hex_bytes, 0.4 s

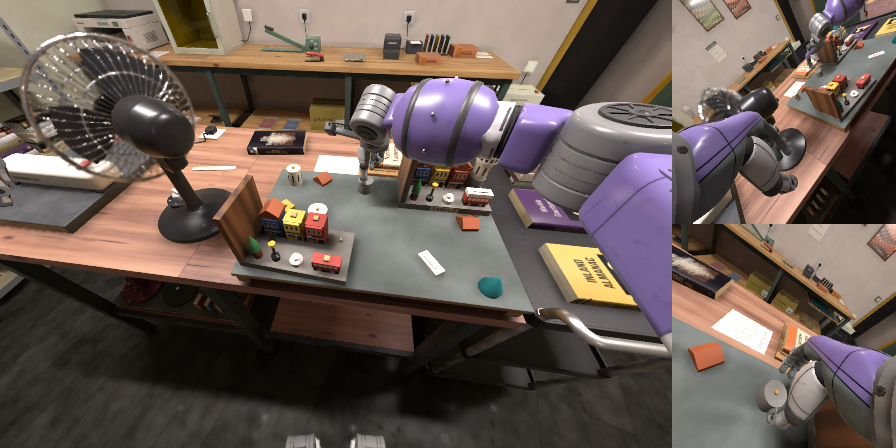R 81 360 500, 0 100 0, 28 0 96, 56, tips 15 11 124, 24 81 125, 6 82 125, -10 40 66. L -431 183 190, 0 100 0, -49 0 -87, 29, tips 15 -24 124, 24 -68 125, 6 -70 125, -10 -40 66. Base. Head 0 49. Camera 466, 0 75 66, 100 0 0

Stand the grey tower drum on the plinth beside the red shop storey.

7FC80F8228008008006DD80280E800800800800800800800800800800800800800800800800B19800800800800800800800800800800800800800800800800800
